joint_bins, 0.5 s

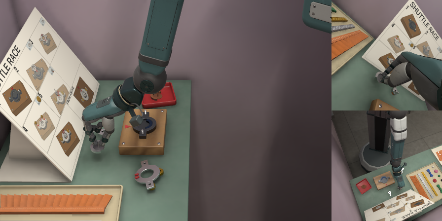R joints -31 94 72 -31 0, 567 327 57, 12 8 -99, 85 51 14, 0, tips 15 37 124, 17 53 126, 6 44 72. Torso joints 937. Base. Camera -212 913 861, 54 -59 -60, -75 -65 -4

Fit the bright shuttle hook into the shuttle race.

137 101 172 110 128 0 128 128 128 128 128 128 128 128 128 128 128 128 128
